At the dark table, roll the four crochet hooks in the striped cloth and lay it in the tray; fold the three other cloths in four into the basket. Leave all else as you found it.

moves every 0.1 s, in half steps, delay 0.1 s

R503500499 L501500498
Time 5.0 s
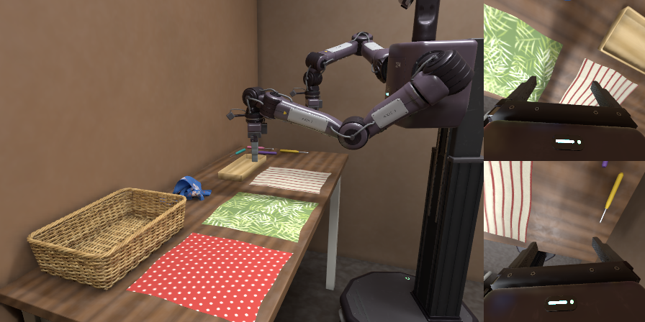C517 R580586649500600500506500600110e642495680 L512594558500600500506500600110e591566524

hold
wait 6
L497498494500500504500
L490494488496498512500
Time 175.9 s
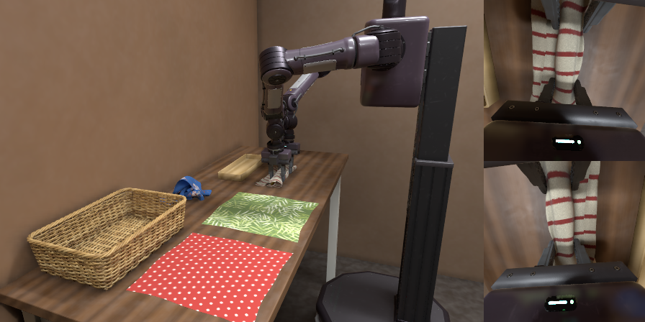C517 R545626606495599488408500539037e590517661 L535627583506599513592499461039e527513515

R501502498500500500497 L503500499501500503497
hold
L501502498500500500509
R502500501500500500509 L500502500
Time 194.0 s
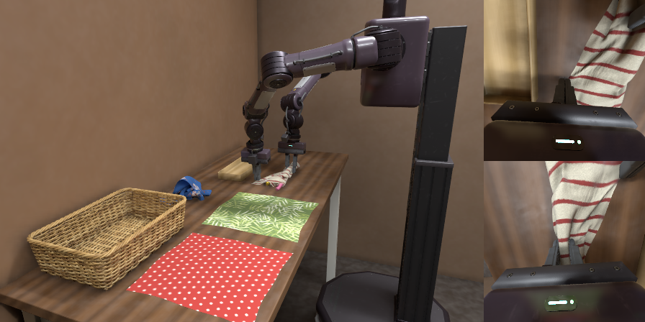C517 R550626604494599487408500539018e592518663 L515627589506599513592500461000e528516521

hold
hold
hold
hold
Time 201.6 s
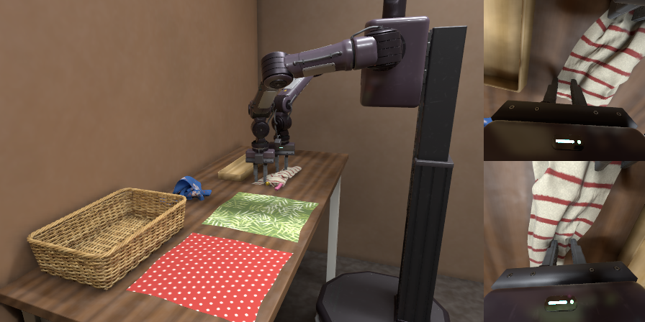C517 R541627609500600500402500519025e583516653 L517627583500600500598500481024e529516523

hold
hold
hold
hold
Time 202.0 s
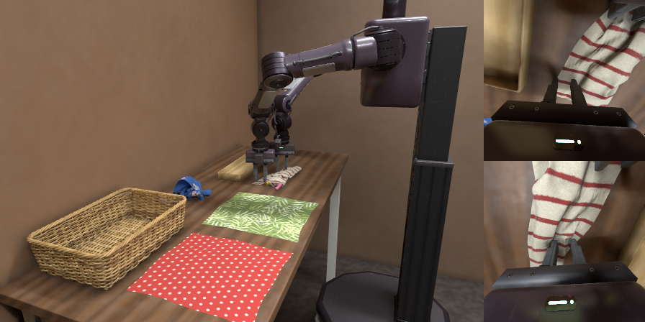C517 R541627609500600500402500519025e583516653 L517627583500600500598500481024e529516523

hold
R503504499500500500495 L503504499500498500495
hold
hold
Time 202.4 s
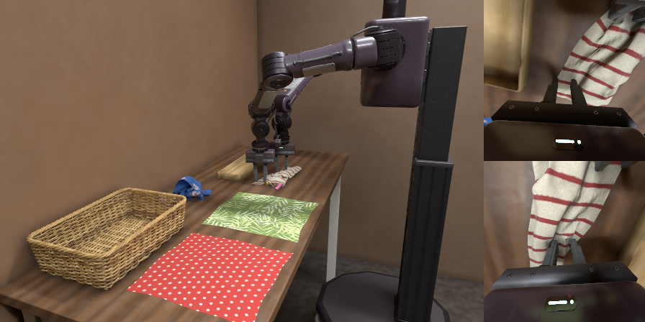C517 R541627609500600500402501519025e583516653 L517627584500600500598500481024e529516523

hold
hold
hold
R502504501501500503495 L503504499500502500495
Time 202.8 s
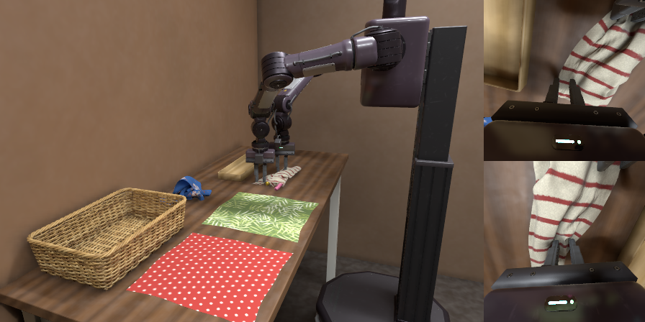C517 R542627609501600500402501519020e583516653 L517627584500600500598500481019e529516523

hold
hold
hold
R500506500500500500495 L503504499498500499495
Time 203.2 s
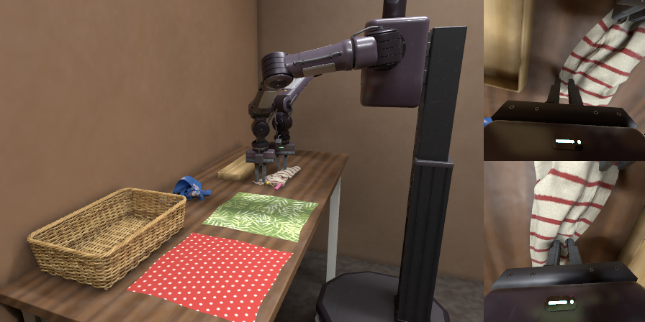C517 R542627609500600500402500519015e584516653 L517627584500600500598500481015e529516523

hold
R500504500500500500497 L503504499500500500497
hold
R500506500502502501497 L501504498500500500497
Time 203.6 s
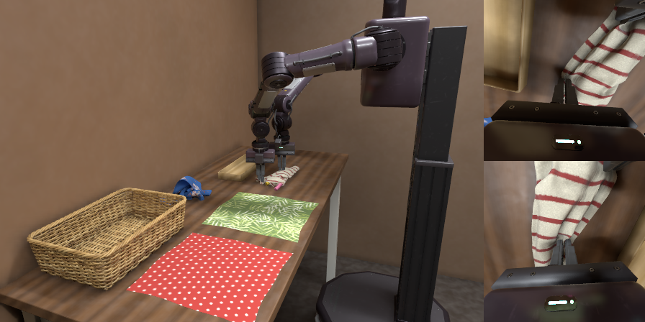C517 R542627609500600500402500519004e583516653 L518627584500600500598500481003e529516524

hold
R502504501500500500500
hold
hold
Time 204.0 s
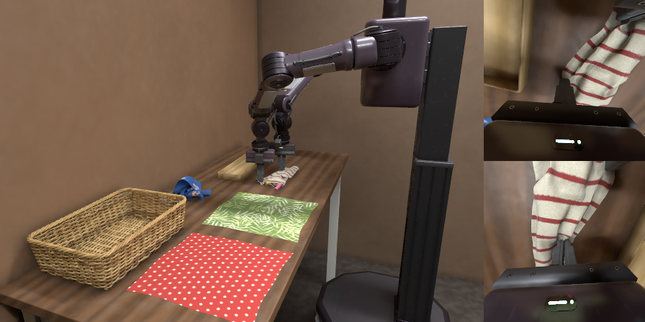C517 R542627609500600500402500519002e583516653 L518627584500600500598500481000e529516524

R502504501499500502504
hold
hold
hold
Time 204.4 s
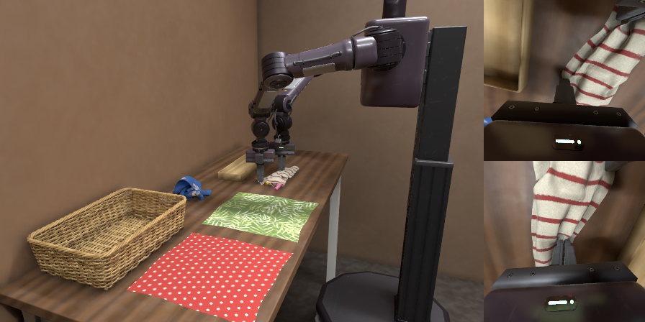C517 R542627609500600499402500519002e584516653 L518627584500600500598500481000e529516524

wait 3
L502502496
L502498496
L503494499
L502488501
L500486500
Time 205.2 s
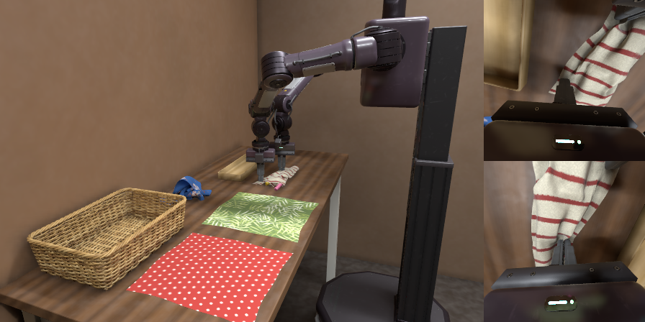C517 R542627609500600499402500519002e584516653 L518626583500600500598500481000e529516523

L500486500
L502490501
L502494501
hold
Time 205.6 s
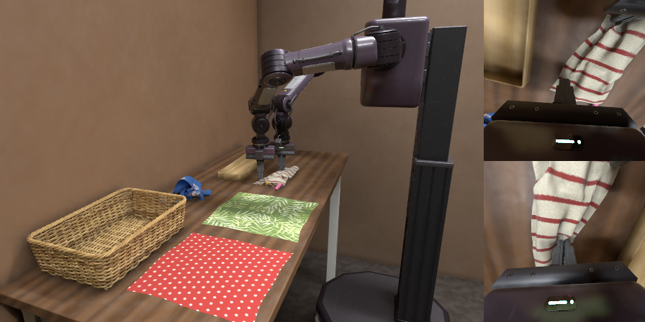C517 R542627609500600499402500519002e584516653 L518623584500600500598500481000e528514522

hold
L501502498
hold
L501502498500500500510
L501502498500498500507
L502502496500498500513
L501502494
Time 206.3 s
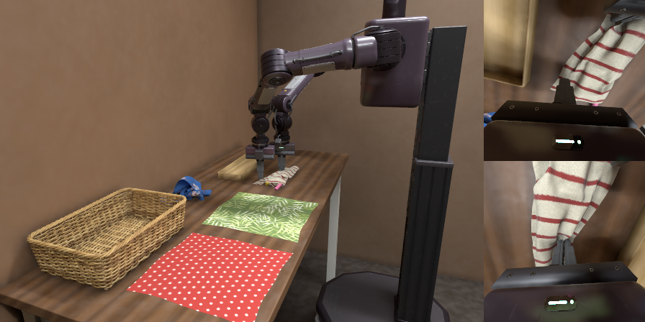C517 R542627609500600499402500519002e584516653 L517623583500600500598500481003e528514522

L500504491500498500513e499494497
L498504490
L497504492500498500527
L497504492500496500500
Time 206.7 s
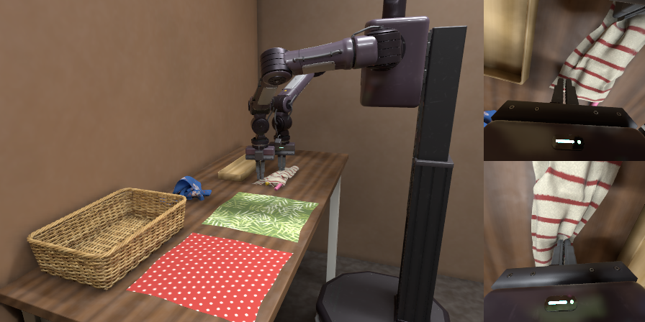C517 R542627609500600499402500519002e584516653 L517624582500600500598500482004e528513521

L499504493500496500529
L501504494
L502506496
L501510498
